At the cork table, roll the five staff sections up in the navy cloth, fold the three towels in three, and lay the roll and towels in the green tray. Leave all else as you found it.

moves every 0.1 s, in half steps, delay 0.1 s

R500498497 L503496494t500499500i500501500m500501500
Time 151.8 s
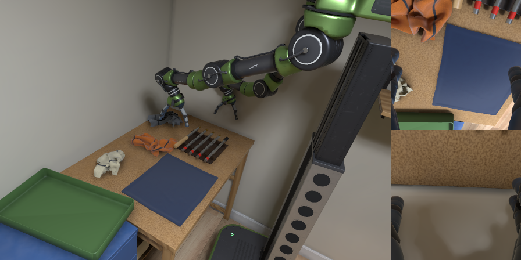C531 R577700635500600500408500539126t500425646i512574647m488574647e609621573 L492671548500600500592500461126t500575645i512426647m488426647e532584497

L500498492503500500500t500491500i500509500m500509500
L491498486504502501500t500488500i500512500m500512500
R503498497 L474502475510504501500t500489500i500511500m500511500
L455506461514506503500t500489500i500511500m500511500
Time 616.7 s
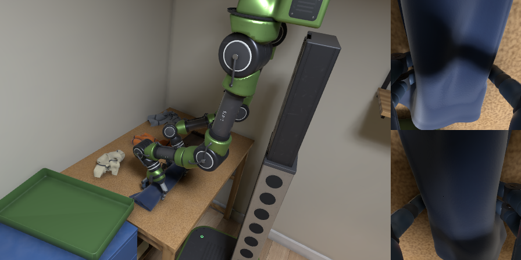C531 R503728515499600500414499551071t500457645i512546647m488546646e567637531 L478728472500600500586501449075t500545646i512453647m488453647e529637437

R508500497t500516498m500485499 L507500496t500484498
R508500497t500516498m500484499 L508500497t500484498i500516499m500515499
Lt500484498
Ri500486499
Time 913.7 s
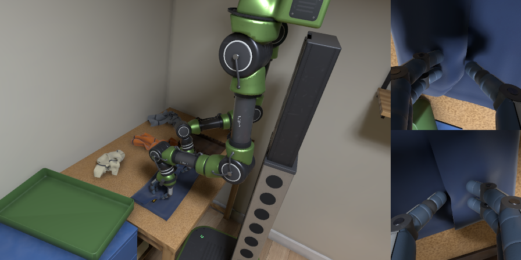C531 R506722514479597513417475549047t500468651i512531652m488532652e583638533 L484723467478597513583525451049t500532651i512467651m488466651e550636423

R508502497497500494500i500520494m500517495 L508500497497500494500
R508500497497500494500t500493498i500505499m500506498 L508500494
R507500496497500494500i500497502m500501500 L507500496499500496500
R507500496i500497501 L507500496497500497500
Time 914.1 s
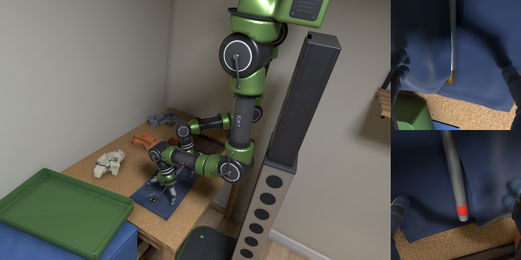C531 R507722514481598511416478550119t500433645i512570645m488567647e583638533 L485723466481598511584522450116t500567646i512434647m488434647e549637423

R507500496499500496500 L508500497496500496500
R507500496499500496500i500499500 L508500497497500494500
R504498499497500497500 L504498499
R499496501 L499496501
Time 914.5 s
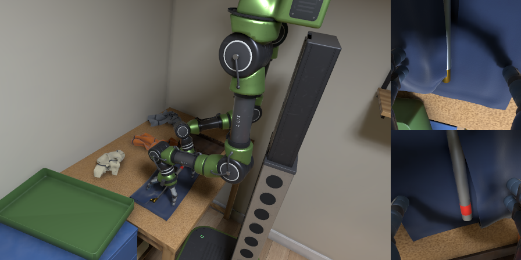C531 R508722513484598510416481550118t500432646i512567646m488567647e582638533 L486723465484598510584519450117t500568646i512433647m488433647e548637424

R496494504499500499500 L494494503
R493492504 L492492506
R492490506 L492490506
R490490504 L490488507499500499500
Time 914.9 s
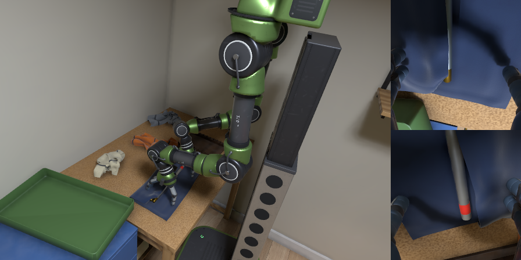C531 R507722513485598509415482550118t500432646i512567646m488567647e581638533 L486722466485598510585518450117t500568646i512433647m488433647e548637424

R490490507499500499500 L490488507
R490490507 L490488507
R490490507 L490490507499500499500
R490490507 L487490507
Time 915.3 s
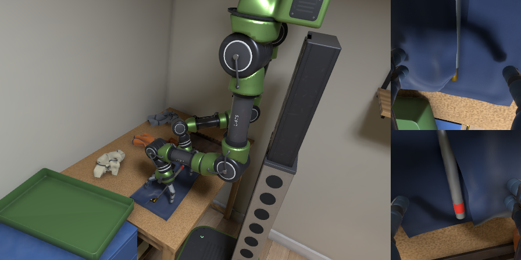C531 R505720514486599509415483550118t500432646i512567646m488567647e580638533 L484721467485599509585517450117t500568646i512433647m488433647e546637426

R490492507500500497500 L487492507499500499500
R490494507 L487494507499500499500
R489496506 L489496509
R487498507499500499500 L487496510499500499500
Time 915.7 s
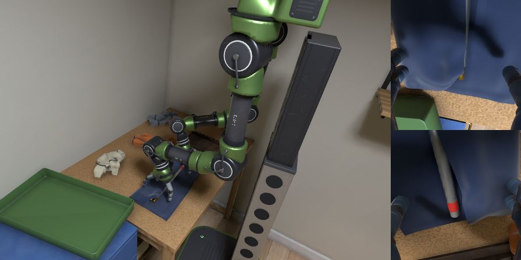C531 R503719516487599508415485550118t500432646i512567646m488567647e577638532 L481719469486599508585516450117t500568646i512433647m488433647e543637428

R489498509 L487498510
R489500509497500497500 L487498507499500499500
R490498507 L487500507
R489498506 L486498509
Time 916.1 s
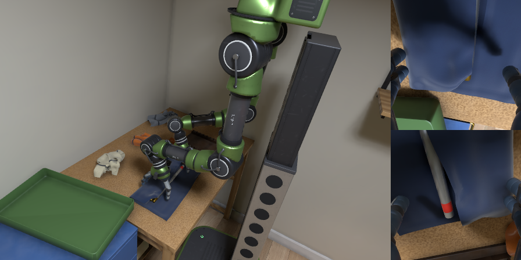C531 R501719517488599508415486550118t500432646i512567646m488567647e575637532 L479719470487599507585515450117t500568646i512433647m488433647e540638429

R489498506499500499500 L486500509
R489500509 L487498507
R489500509500500497500 L487498507
R489500509500500497500 L489498509
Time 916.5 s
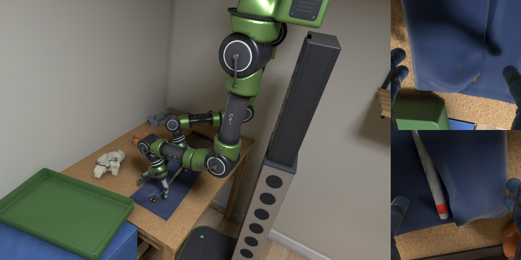C531 R499719518489599506415487551118t500432646i512567646m488567647e573637532 L476719471487599507585515450117t500568646i512433647m488433647e538638431

R489498506 L489500509
R492498506499500499500 L490500507
R492498506499500499500 L490498507
R492498506 L490498507
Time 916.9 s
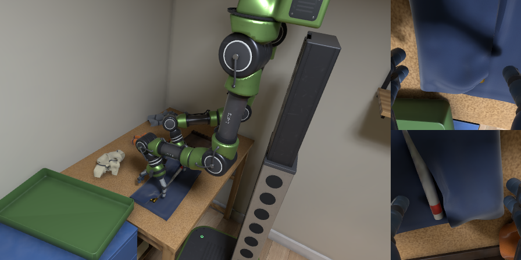C531 R497719519490599506415489551118t500432646i512567646m488567647e570637532 L474719473487599507585514450117t500568646i512433647m488433647e536638432

R492500506 L490498507
R492500506 L492498506
R493500504 L493498504
R493498504 L493498504
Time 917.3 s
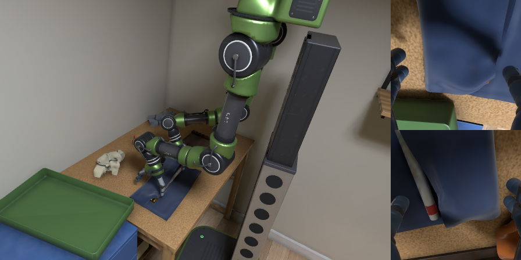C531 R495719521491599506414489551118t500432646i512567646m488567647e567637532 L472719474487599507585515450117t500568646i512433647m488433647e533637434

hold
hold
hold
hold
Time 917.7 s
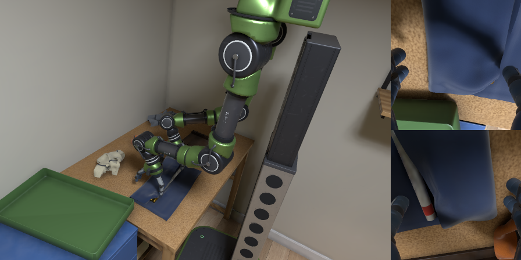C531 R494719521491599506414489551118t500432646i512567646m488567647e567637532 L471719475487599507585515450117t500568646i512433647m488433647e533637434

R500500500499500499500t500495500i500505500m500505500 L503500500501500499500
R499502501 L503502500500500497500
R497506503499500496500 L504506499
R497510503497500494500 L504510499497500497500
R497514503496500493500 L506514497497500494500
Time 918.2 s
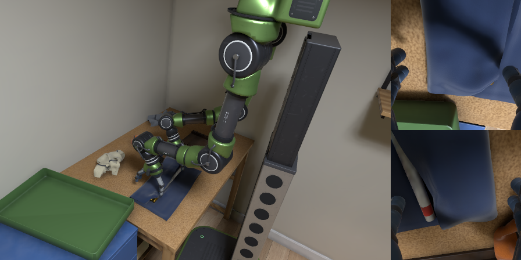C531 R493719521493600505414491551126t500427646i512572646m488572647e565636532 L471720475489599507585513450117t500568646i512433647m488433647e532637434

R497518503496500493500 L504518499494500492500
R494520503496500493500 L501522499494500489500
R497524503496500493500 L500524500493500490500
R499526501496500493500 L500524500494500489500
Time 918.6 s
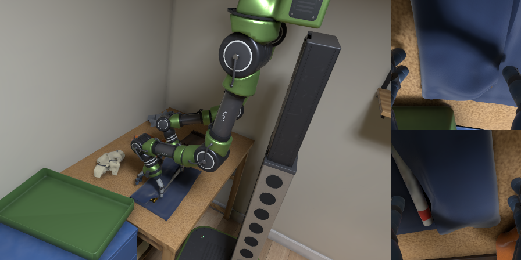C531 R493723522497600502414496551126t500427646i512572646m488572647e561635532 L472723474494600504586508449117t500568646i512433646m488433647e529637436

R501524501496500493500 L500522500493500490500
R500518500 L501516501494500492500
R501514501497500497500 L501510501496500493500
hold
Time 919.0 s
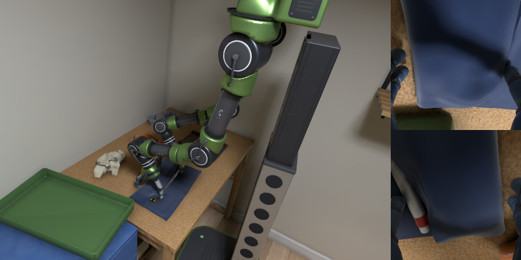C531 R492727522501600500414501551126t500427646i512572646m488572647e555634532 L471727474499600500586501449117t500568646i512433646m488433647e524636440

R503502500
hold
hold
R500500500t500508500i500491500m500492500 L501500499t500492500i500509500m500507500
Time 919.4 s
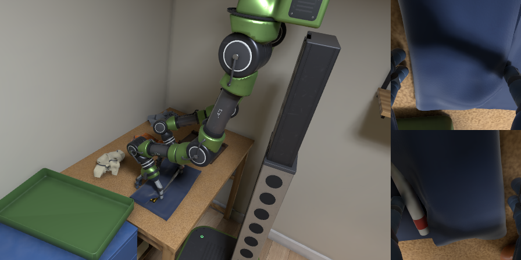C531 R492728522501600499414501551126t500427646i512572646m488572647e554634532 L472727474501600500586499449117t500568646i512433646m488433647e522636441

R499500501t500512500i500487500m500488500 L500500500t500489500i500512500m500511500
R496500501t500511500i500488500m500489500 Lt500489500i500512500m500511500
R497498503t500511500i500488500m500490500 L499500501499500499500t500489499i500512500m500510499
R497500503t500511500i500488500m500489500 L499500501t500502500i500512500m500511500
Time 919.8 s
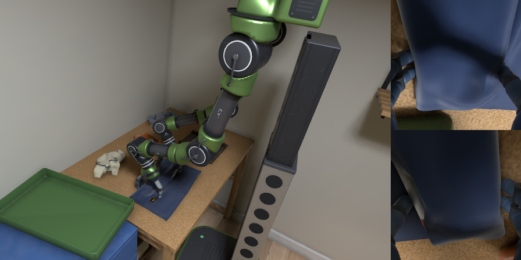C531 R492728522501600499414501551104t500439646i512559647m488560647e554634532 L471727474501600500586499449095t500557646i512445647m488444647e522636441

R497500503t500507500i500488500m500489500 Lt500504500i500512500m500511500
R497500503t500497500i500488500m500489500 L499500501i500513500m500512500
R496498504500500497500i500488500m500501500 L499500501i500499500m500512500
R496498504i500488500 L497500503t500495501i500502500m500501500
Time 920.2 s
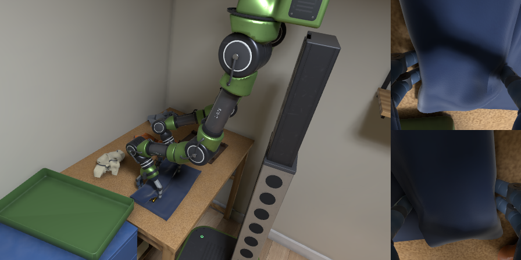C531 R491728523501600499414501551096t500437645i512549646m488553647e553633532 L471728475502600499586498449089t500561645i512453646m488457647e521635442

R494498503t500504501i500499500m500499500 L497498503499502499500t500488501i500506500m500503500
R497500503t500510502i500497500m500493500 L494498503t500482501i500511500m500507499
R496500504t500515502i500493500m500489500 L494500503499500499500t500483501i500511500m500509499
R494500503t500518502i500489500m500489500 L494500503499500499500t500486501m500508499
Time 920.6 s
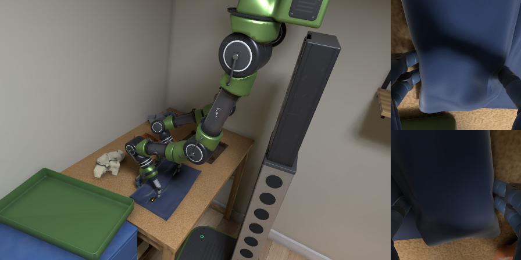C531 R490728523503600499414503551095t500437645i512548647m488551647e550633533 L470727475502600498586497449086t500557645i512452646m488457647e519635443

R493500504 L496500504t500492501i500507500m500505500
R493500504t500517502i500488500m500489501 L496500504499500499500t500493501i500506500m500504500
R493500504t500512501i500492500m500493500 L496500504
R494500503t500508501i500495500m500496500 L494500503500500497500
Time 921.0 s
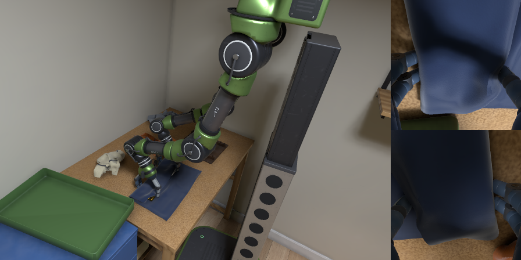C531 R489728524503600499414503551094t500438645i512548647m488551647e548632533 L469728476504600497586496449086t500558645i512452646m488456647e517634444

R494500503 L494500503
R496500504 L493500504500502497500
R496500504500502500500 L494500506499502499500
R496500504t500508501i500495500m500495500 L496500504t500494500i500506500m500505500
